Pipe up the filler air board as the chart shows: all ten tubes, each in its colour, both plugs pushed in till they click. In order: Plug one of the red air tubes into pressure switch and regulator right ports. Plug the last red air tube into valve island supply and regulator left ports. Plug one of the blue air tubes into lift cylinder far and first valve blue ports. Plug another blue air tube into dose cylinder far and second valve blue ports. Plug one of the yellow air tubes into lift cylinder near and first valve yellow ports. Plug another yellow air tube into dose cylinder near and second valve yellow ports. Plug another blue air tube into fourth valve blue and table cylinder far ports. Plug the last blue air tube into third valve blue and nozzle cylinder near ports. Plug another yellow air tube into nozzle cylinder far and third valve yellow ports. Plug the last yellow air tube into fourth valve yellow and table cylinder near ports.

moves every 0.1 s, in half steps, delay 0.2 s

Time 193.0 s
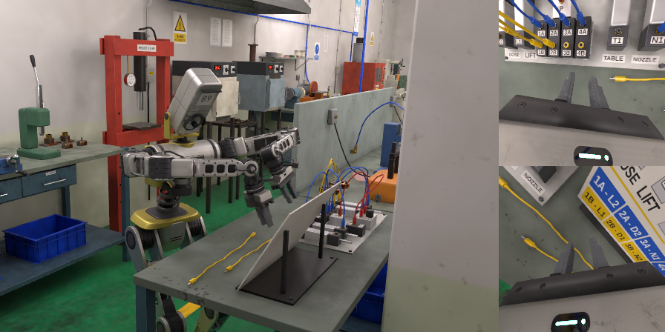C514 R518656652530595501551484416038e432601633 L547654726545589506439536429038e549598789

R450508441484490521500 L461506472524524515500
R450506441482490521500 L463506468526522513500
R450504441482490521500 L466506467526522513500
R450504441482490521500e483488495 L466506467526524515500
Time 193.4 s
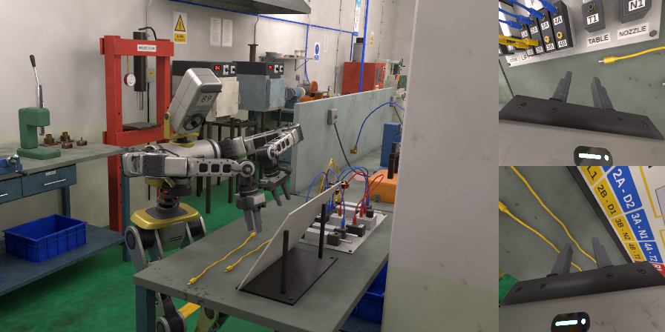C514 R507657639516598490560483422038e428599631 L539655719538591517424541449038e551593774

R451506440484490521500e484484497 L468506465526524515500
R450506441484490521500 L470506464524524515500
R451506440482490519500 L470508464524524515500
R452506442482490519500 L472506464524522515500e481492431
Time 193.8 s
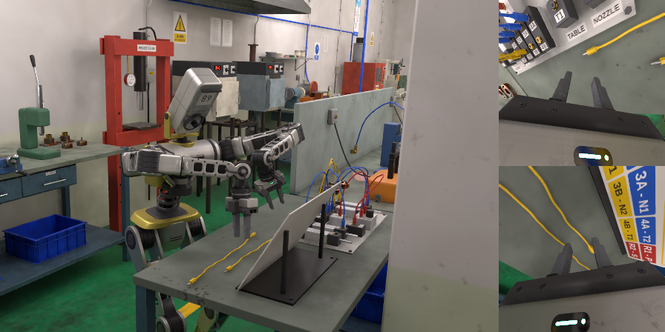C514 R496658625501598478569483430038e424597630 L532656712531591528412539472038e549591758

R452504442484490521500 L472506464526522513500e471480429
R453504440484490521500 L472506464524524513500e469486431
R451506440482490521500 L472508464524524515500e468496433
R452506442482490521500 L472508464526524515500e464496434
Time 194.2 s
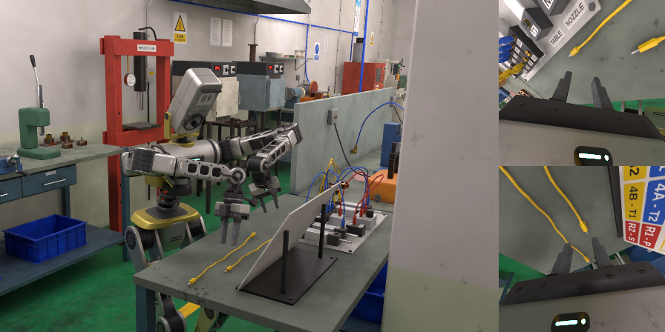C514 R485659612489593466577486438038e420596629 L525657703528587540406532495038e543589742

R452504442484490521500 L472508464526524513500e462502436
R452504442484490519500 L470506466524524513500e457500437
R452504442482490519500 L470506468524524515500e456504441
R452504442482488521500 L467506469524522515500e454510442
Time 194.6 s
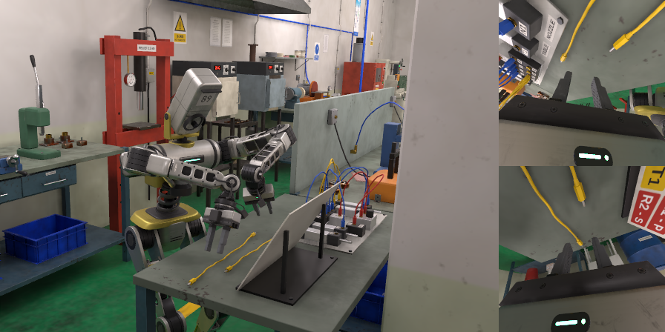C514 R475660599478585453583491445038e417596628 L519659696527581552404520518038e535589727

R454504442484490521500 L467508469524522513500e447508445
R459506449484492517500 L471508472522522512500e454514452
R465512459487492514500 L476514477518518510500e465524461
R479520473492494509500 L486522487511510506500
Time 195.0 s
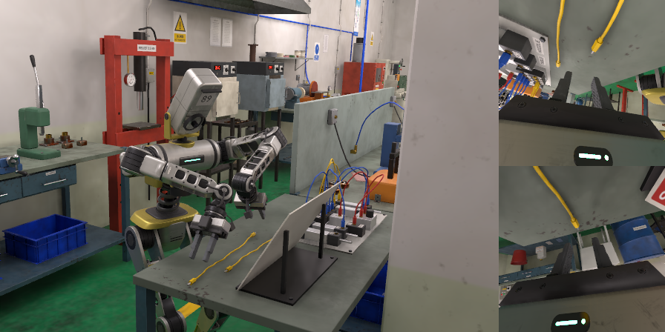C514 R464661586470573439589498454038e413596627 L511661688529573562408503539038e524591715

R490526488497498506500 L493526495504504503500
R497520495 L498520498500502500500
R500514500 L500514498
L500506500500500500500
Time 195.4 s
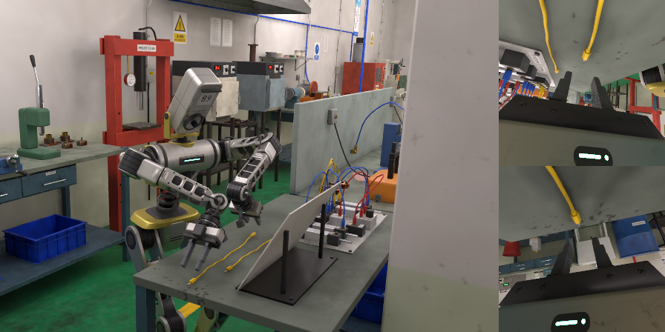C514 R461666583468571437589500455038e413598626 L510665687530571564409500542038e521596711

hold
hold
L500500500
R500502500500500500482 L500502500500500500482
R503508505 L500510502
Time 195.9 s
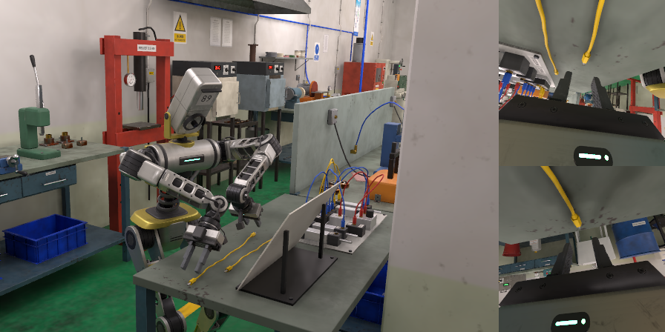C514 R461667583468571437589500455038e413599626 L510666687530571564409500542038e521597711

R504518509500498500500 L501520504
R506526511500496500500 L501528504
R506530511 L501530504
R504528509500498500500e501526496 L500530502
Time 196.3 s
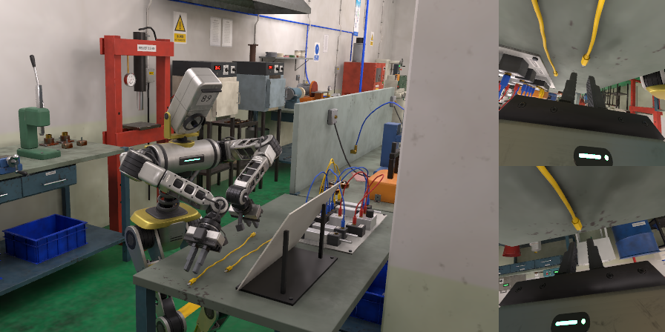C514 R462670585469571436590500456020e414600626 L510670688530571564409500542020e522599711

R501526504e497528495 L500528502
R500520502 L500520500
R500512500 L500514500
R500508500 L500510500
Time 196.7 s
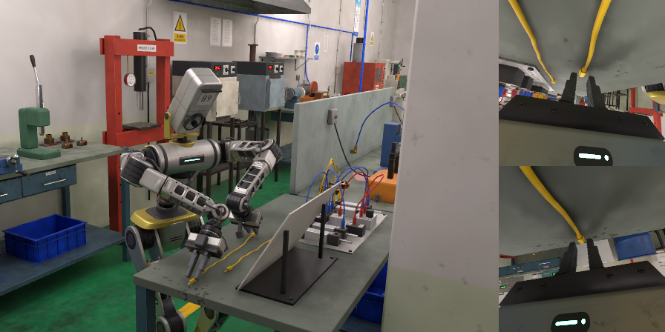C514 R463676586470571436590500457020e415605626 L510675688530571564409500542020e522603710

R500506500 L500506500
hold
R500502500500500500480 L500502500500500500480
hold
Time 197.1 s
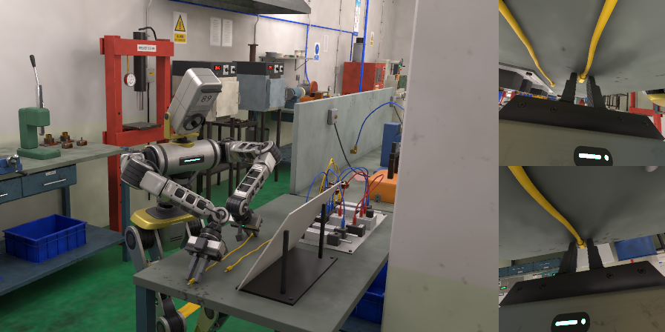C514 R463677586470571436590500457020e415606625 L510677688530571564409500542020e522603710

hold
hold
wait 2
R500494500 L500494500
R502486502500500498500 L500484498e498484502
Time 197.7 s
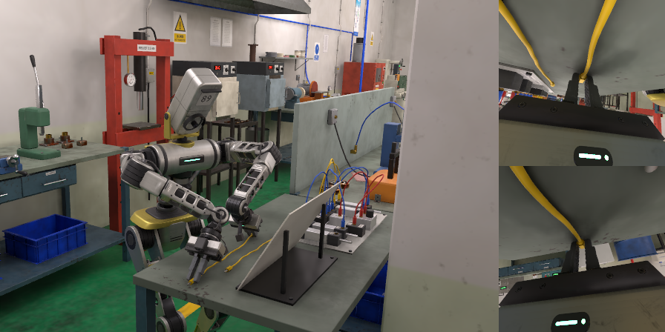C514 R463677586470571436590500457013e415606626 L510677688530571564409500542013e522604710

R503474507501502494500 L501474496496500501500e501474506
R502468511504506491500 L499470496491498502500
R506472513507512485500 L501474496483494503500
R507482518508518477500 L503484494477492502500
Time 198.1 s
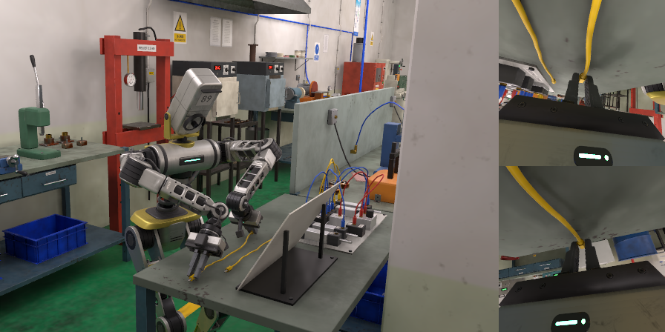C514 R463671588472574439589496454013e413603625 L510671687528574561409501541013e522599711

R506488520511520474500 L503490494473490503500
R506492520512520472500 L503490494473490503500
R508492520512520472500 L505490495473492503500
R508490522512520472500 L505490495471492505500
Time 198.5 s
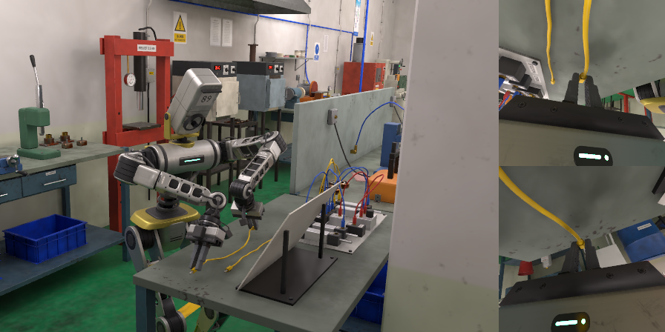C514 R465669591478582447580485442013e408602624 L510669686524584548406507534013e528593718

R508488522512520472500 L505490495471490505500
R510488524514520472500 L505488493473490503500
R511486527514520472500 L505486493473490503500
R511484529512520472500e474494499 L507484493471492503500e522476545
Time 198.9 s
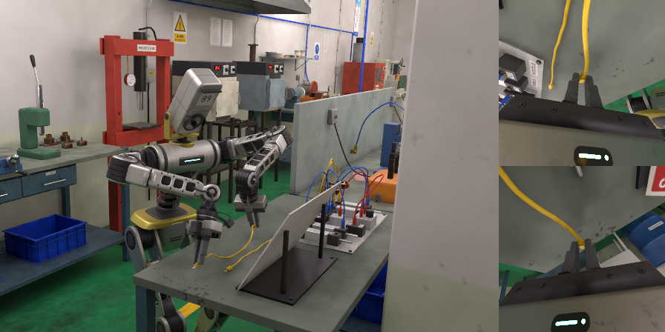C514 R467666597491591459564474427013e402603624 L512666685518594528404511525013e534589727

R512482531512520472500 L509482494471492503500
R510482531511520474500 L509480494473490505500
R510482531511520474500 L509480494473490505500
R512480533512520472500 L511480494473492503500
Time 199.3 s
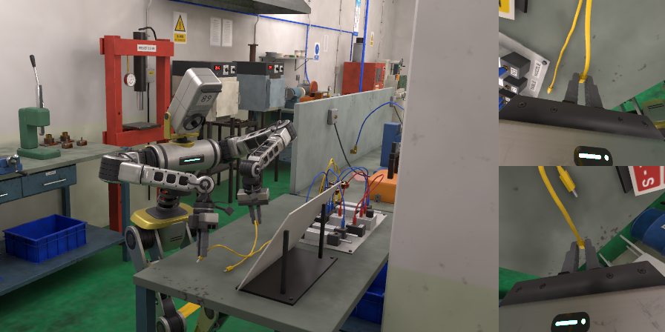C514 R469662603503594467548469418013e396602623 L513663683515598510402513516013e539585737

R514478533512520472500 L512478492471492503500
R514476533512520472500 L512478492471490503500
R514476535514520472500 L514476492473490503500
R511476537514520472500 L514474492473492503500
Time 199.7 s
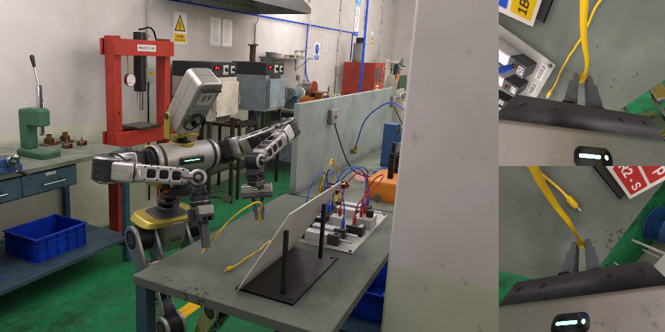C514 R472657611521594474524469408013e389603624 L516657682513598487401513505013e543584748

R513476537512520472500 L514474492471492503500
R513474537512520472500 L515474495471490503500e510498553
R513474537511520474500 L515472495473490505500
R513472537511520474500e479496504 L516472493473492505500
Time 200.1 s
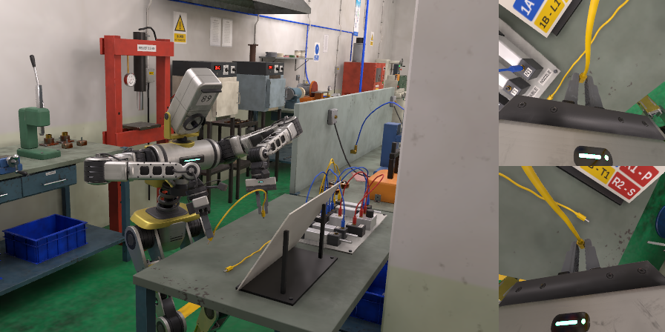C514 R475652619536591477506474404013e383604624 L519652681512594469401512497013e546584759

R515472540512520472500e481496504 L516472493471492503500
R515470540512520472500e481502502 L515470495471490503500
R512470541512520472500e485502503 L515468495473490503500
R513470539512520472500e487500504 L518468493473492503500
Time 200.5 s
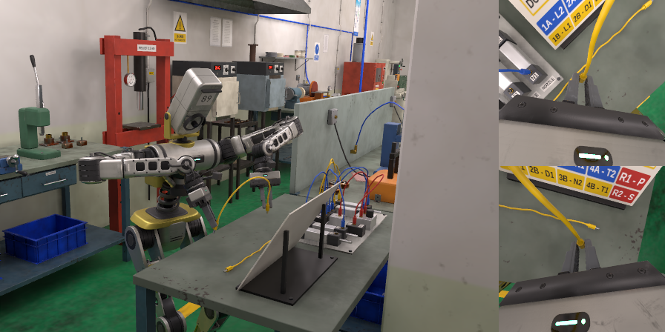C514 R478645627551583478486483402013e379604625 L523646679512586450401507488013e548586770

R515470540511518474500 L518468493473492503500
R513470537511518476500 L515470495475492503500
R509480528510514482500 L513480496481494502500
R505488517507508487500 L506488499487496502500
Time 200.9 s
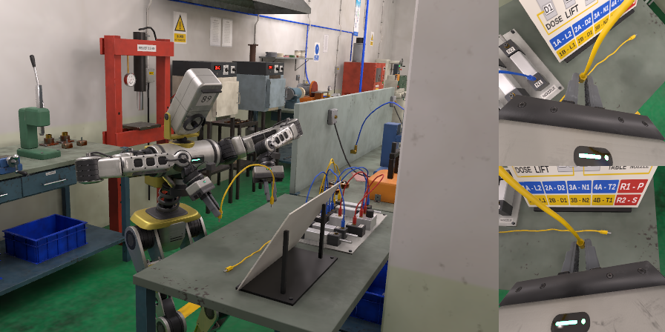C514 R481638637564573476468497405013e378604625 L527638678514573434402501480013e549589778

R503494507 L502494498
hold
hold
hold
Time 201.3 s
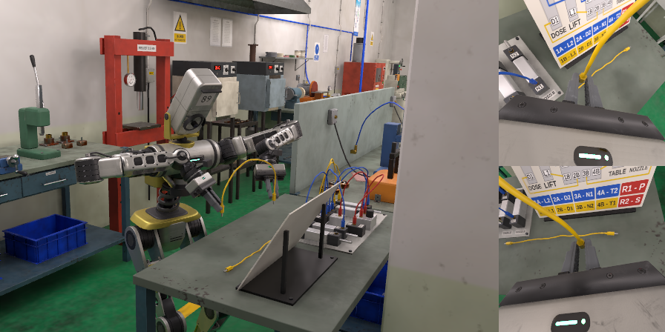C514 R481637638567571476466500406013e378604625 L527637678515571431402500479013e549591781

R500500500
B500500504
B500500517
B500500534
R502500502 L502500502 B500500549
R504500503 L502500502 B500500559
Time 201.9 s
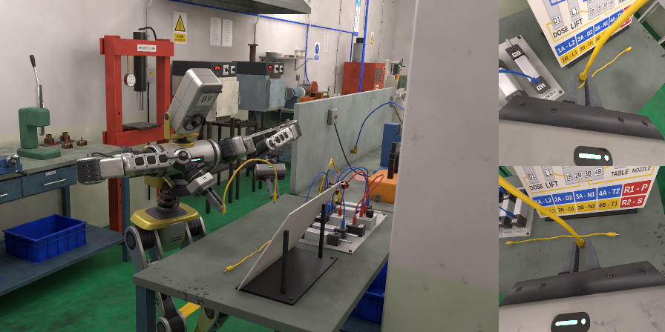C514 R485637640567571478469500405013e384604623 L529637681517571432403500475013e547591787

L502500502 B500500564
L502500502500498500500 B500500563
B500500557
B500500546
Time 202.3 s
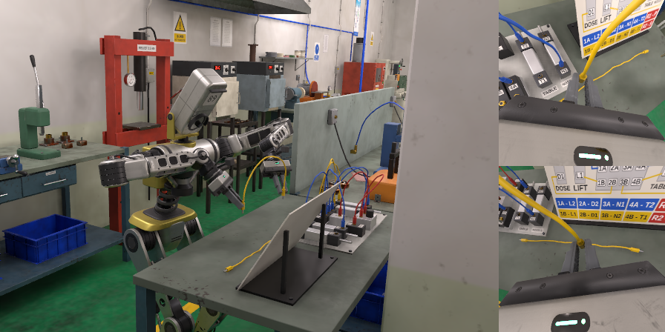C514 R505637654570571493489500401013e408604616 L540637703531571437410500455013e537591809

L498500498 B500500531
R498500498 B500500513
R496500497 L499500496
hold
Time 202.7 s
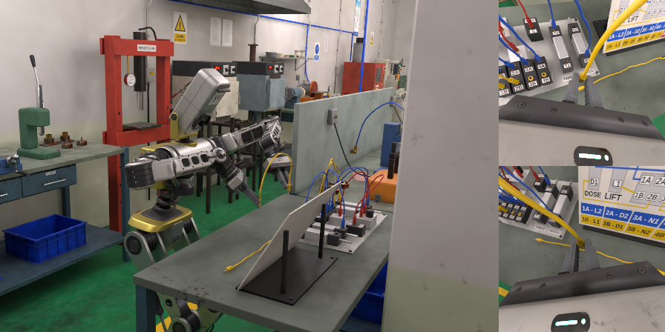C514 R514637662571571500499500400013e421604615 L544637715538571440416500446013e529591819

hold
hold
R512494502 L503498505500496500500
R527486505 L508496512500492500500
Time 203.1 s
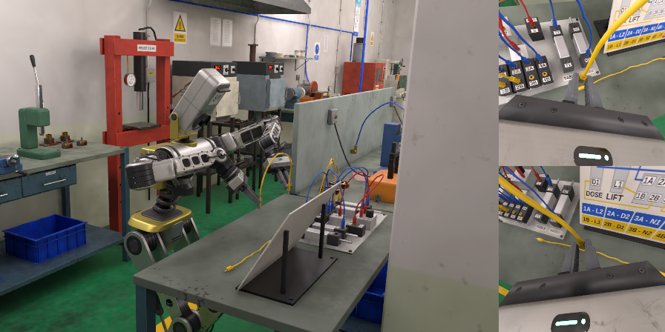C514 R513637662571571500499500400013e420604615 L543637714537571440415500447013e530591818

R553474510500502500500 L518496524500486500500
R573464512500504500500 L525494531500478500500
R585464512500504500500 L530496534500474500500
R591470514500504498500 L532496535500474500500
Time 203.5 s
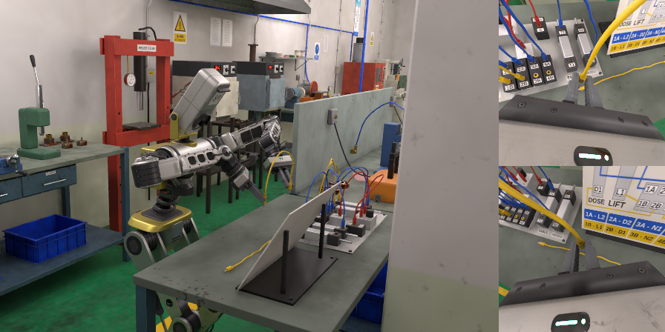C514 R524632664570571499498501400013e431601617 L547636719544571445422500438013e529591821

R593476514500504498500e578480538 L534500533500474500500
R595484512498504500500e577482543 L537504530500474500500
R598492511498504500500e576490547 L538510524500474500500
R598502511500504498500 L539514520500474500500
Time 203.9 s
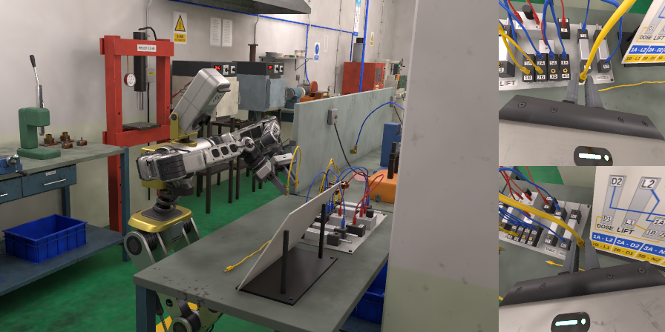C514 R545627667570571496495500400013e449596626 L554636726554571454436500423013e528592823

R594514510500504498500 L538518515500474498500
R592526508500504498500 L536524513500474498500
R586540506498506498500 L535526509500474500500e513496476
R578554505 L534530504500476500500e514496468
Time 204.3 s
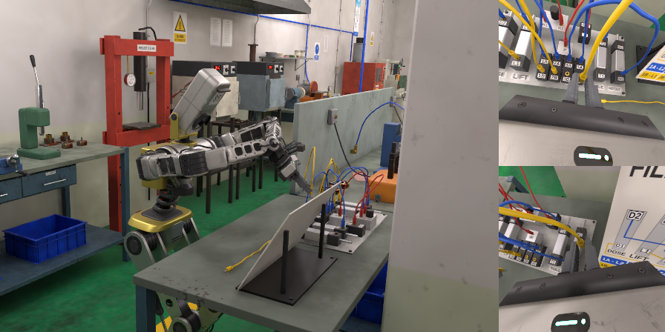C514 R563628669570571495492500400013e465599637 L562639729561571465450500413013e530593820

R565568502500504498500 L532532502500476500500e515496464
R551578500500504500500 L528536501500476500500e517504465
R537578499 L523538498500482500500
R525570499498502498500 L516540499500488500500
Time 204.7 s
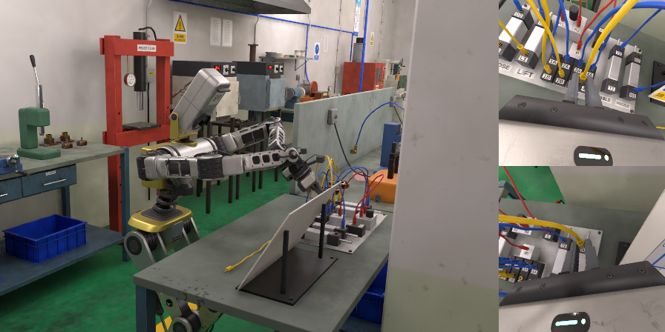C514 R581643670570571492488500401013e475606648 L570647730567571479470500405013e533593813

R513552498 L510536500500494500500
R504534499 L504528499
R500520498 L502518498
R500510500 L500510500
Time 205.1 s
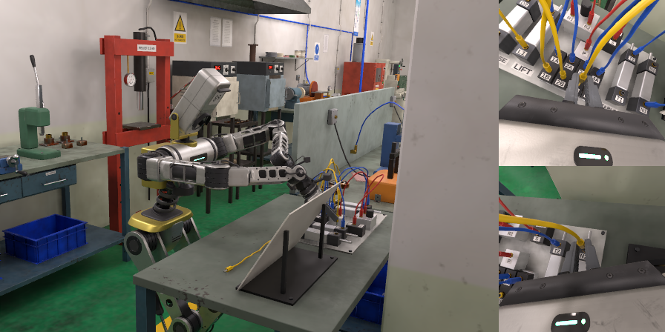C514 R584654670571570491488500401013e477613651 L573655730568571483475500403013e536596809

R500504500
hold
hold
R500506500 L500506502
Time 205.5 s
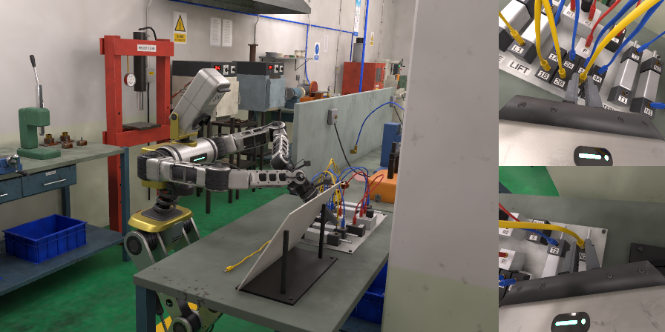C514 R584656670571570491488500401013e477614651 L573657730568571482475500403013e536597809

R500510500 L499510504
R500512500 L499512504
R500510500 L500512502
R500510500 L500512500
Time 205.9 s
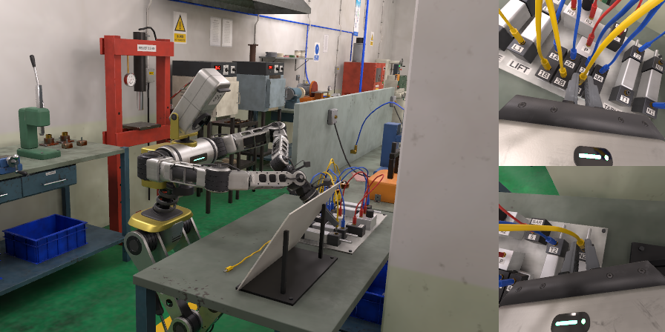C514 R584658670570570491488500401013e477615651 L573658731568571482475500403013e536598809

R500512500 L500512500
R500512500e504496503 L500512500
R500512500e502498502 L498512500
L498510500
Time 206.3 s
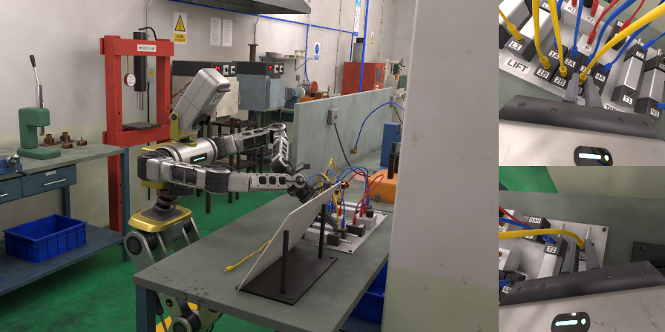C514 R584660670571570491488500401013e477615651 L573660731569570482475500403013e536599809

R500508500502500502500
hold
hold
R500512500 L498514500
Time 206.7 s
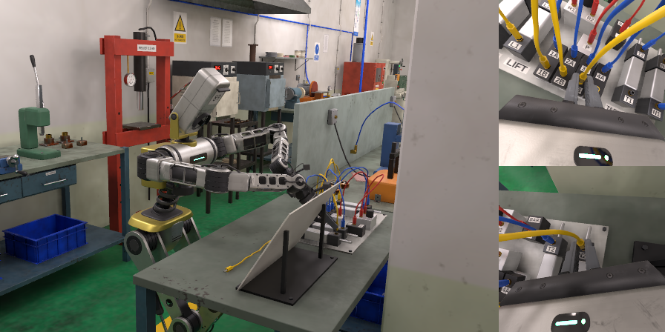C514 R584660670571570491488500401013e477615651 L573661731569570482475500403013e536599809

R500518500 L498518500
R500522500 L498520500
R500522500 L500524500
R500528500 L500528500
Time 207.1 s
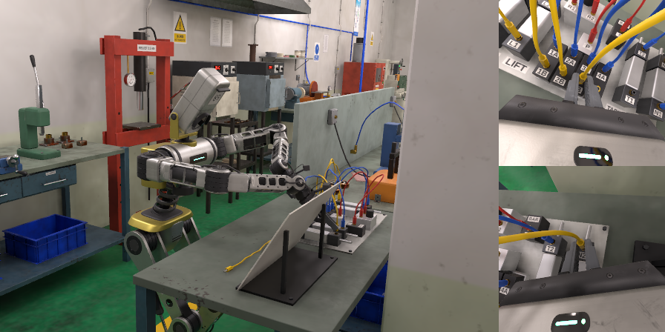C514 R584661670571569491488500401013e477616651 L573662731570569482475500403013e537600808

R500530500 L500530500e502502492
R500530500 L500526500
R500524500 L500524500
R500524500
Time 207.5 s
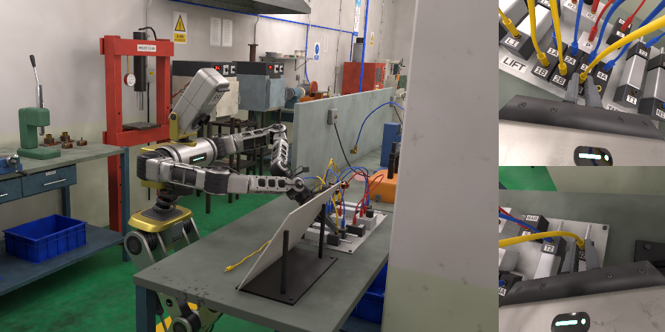C514 R584663670572569491488500401013e477617651 L573663731570569482475500403013e537599808

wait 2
R500512500 L500512500
R500502500501500506510 L500502500503500507510
R500500500499500504507 L498500500501500504507
R500498500500500502500 L500496500500500502500
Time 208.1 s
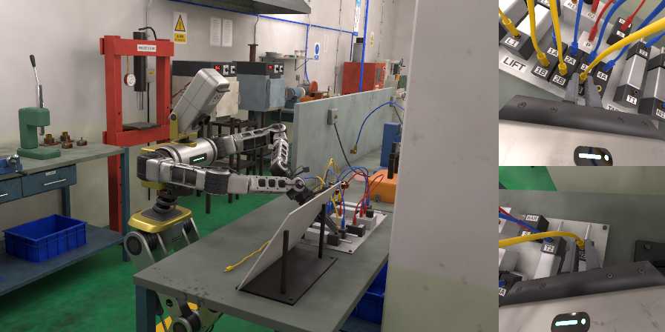C514 R584663670571570491488500401020e477617651 L573663731569570483476500403023e537599808

hold
L500498500
R496496501 L494494501
R490488500 L485486503
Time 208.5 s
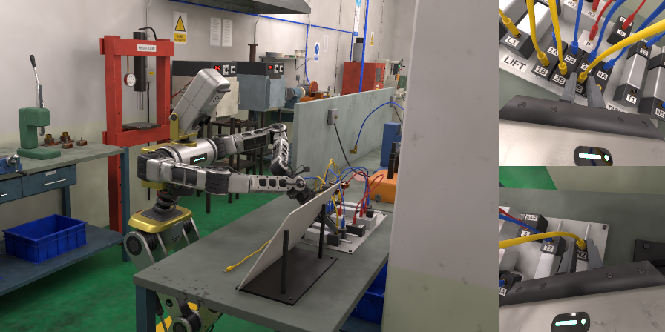C514 R584663670570571491488500401020e478617652 L572663731568571483476500403020e537599808

R482476497500498500500 L472474507502502500500
R476466495500496500500 L463466511506504501500
R470458496500486500500e475472463 L459470514511510504500e493490507
R466454497500476500500 L459478514518516510500e489476514
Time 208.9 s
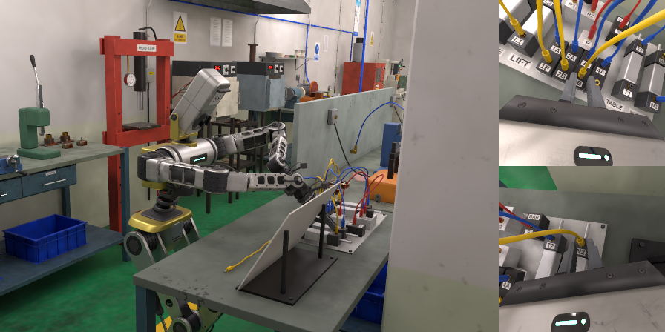C514 R581658669570571492489500401020e475614647 L567657732568571483474502403020e535597810

R462452497500470500500 L460486515522520512500e486470508
R458454496500466502518 L460488515526522511500
R453460499497468506500 L460490515526522511500
R442474503493472513500 L461490513526522511500
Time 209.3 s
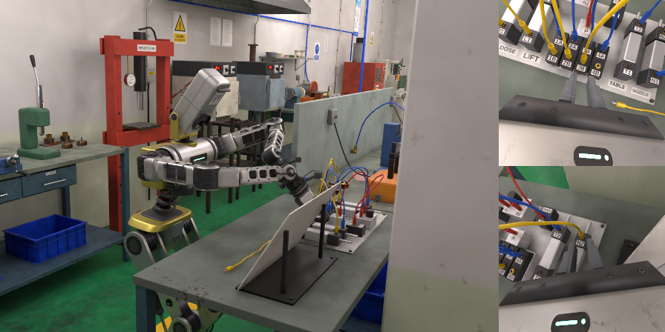C514 R572647669570571507511499401027e467609637 L558653736560579486460514410020e533592813

R432488505488478520500e472470478 L460490515528522512500
R424500504483484525500 L461488513526522513500
R421506499480486529500 L461488513526522513500
R422508493480486531500 L461490511528522512518
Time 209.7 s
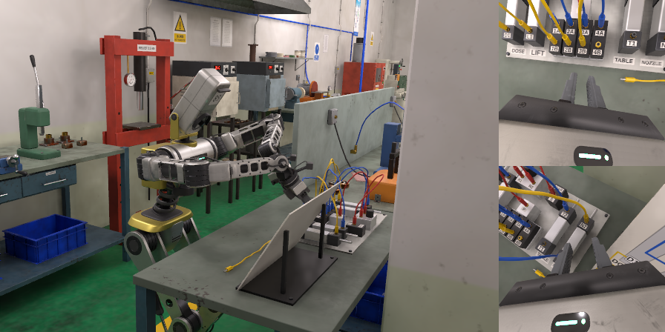C514 R558644669558580512528494404038e460604632 L549651738550586493443527422020e531587812

R422512483480488531500 L463492503526522511500
R421512475480488529500 L466494497526522513500
R423512467480488529500 L467496492526522513500
R426512461480486529500 L468498486526522511500e502476449
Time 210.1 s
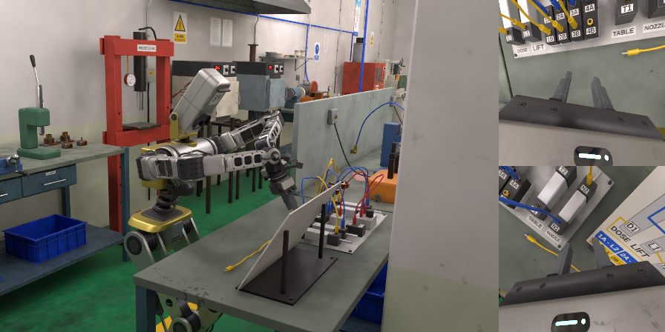C514 R538646665537593502542486410038e456600629 L540649739541591505426536443038e532583807

R429514456480486531500e480484490 L472502484526522511500e502478445
R430514450480488531500e481484492 L479502482526522511500
R435514449480488529500e481488492 L490506478526522513500
R437514445480488529500 L499512471526522513500
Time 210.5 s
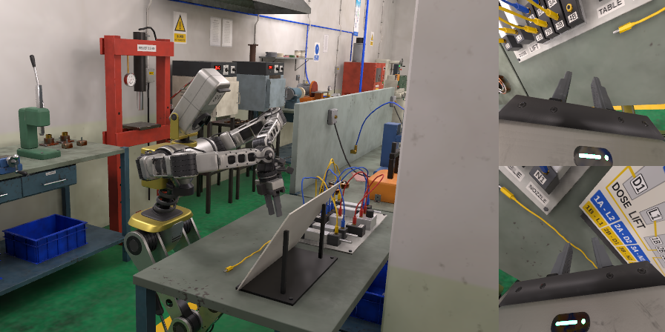C514 R522649656516598491554484417038e451597627 L534649736535592517415538464038e532579795

R440514444480486529500 L504512468526522511500
R442514440480486529500 L506514469526522511500
R443514438478486528500 L508514469526522511500
R445514438478488528500 L510514469526522511500
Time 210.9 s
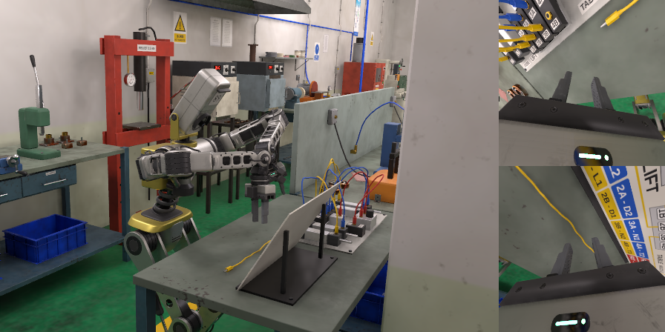C514 R511651644499598479564484425038e447596625 L535651730530591529408536484038e533580781

R449514437480488529500e489494496 L512514468526524511500
R452514434480486529500 L512516468526524511500
R456514432480486529500 L512516470524522511500
R458516433480488529500 L512514470524522511500
